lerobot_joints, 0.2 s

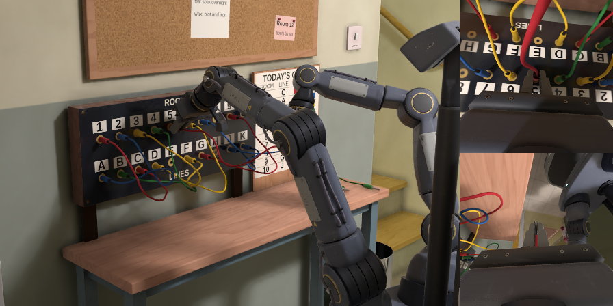R joints -16 26 29 66 -2 94 -68, 399 21 200, -17 42 -89, -93 -37 0, 5. L joints -21 20 -7 59 -27 56 12, 635 221 277, 76 1 -64, 0 100 0, 12. Torso joints 255. Base. Camera -703 1315 630, 70 -67 -24, -69 -72 0
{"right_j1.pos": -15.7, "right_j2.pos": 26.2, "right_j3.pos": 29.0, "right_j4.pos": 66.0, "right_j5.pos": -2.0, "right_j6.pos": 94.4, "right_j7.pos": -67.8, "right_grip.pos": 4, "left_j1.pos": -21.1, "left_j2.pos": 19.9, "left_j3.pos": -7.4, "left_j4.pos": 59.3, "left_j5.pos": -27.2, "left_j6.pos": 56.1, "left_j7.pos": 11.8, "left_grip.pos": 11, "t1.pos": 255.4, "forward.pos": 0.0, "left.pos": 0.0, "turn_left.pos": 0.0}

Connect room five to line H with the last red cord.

{"right_j1.pos": -15.6, "right_j2.pos": 26.5, "right_j3.pos": 28.9, "right_j4.pos": 65.8, "right_j5.pos": -2.0, "right_j6.pos": 94.5, "right_j7.pos": -68.0, "right_grip.pos": 0, "left_j1.pos": -20.1, "left_j2.pos": 22.5, "left_j3.pos": -7.3, "left_j4.pos": 56.1, "left_j5.pos": -26.5, "left_j6.pos": 55.8, "left_j7.pos": 10.9, "left_grip.pos": 0, "t1.pos": 255.5, "forward.pos": 0.0, "left.pos": 0.0, "turn_left.pos": 0.0}
